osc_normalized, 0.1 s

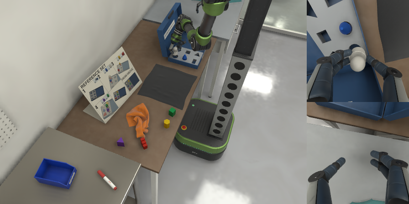R 290 -571 142, 20 14 -97, 95 23 23, 60, tips 0 -39 145, 12 38 146, -12 38 146. L 347 -76 100, 0 -3 -100, 42 91 -3, 33, tips 0 27 145, 12 -22 146, -12 -24 146. Base. Camera -87 1353 1363, 25 -57 -78, -92 -39 -1

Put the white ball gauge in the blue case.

[0.000, 0.000, 0.000, 0.000, 0.000, 0.000, 0.05, 0.000, 0.000, 0.000, 0.000, 0.000, 0.000, 0.000, 0.000, 0.000, -0.001, -0.007, -0.046, 0.005, -0.002, -0.012, 0.72, 0.000, 0.000, 0.000, 0.000, 0.000, 0.000, 0.000, 0.000, 0.000, 0.000, 0.000, 0.000]
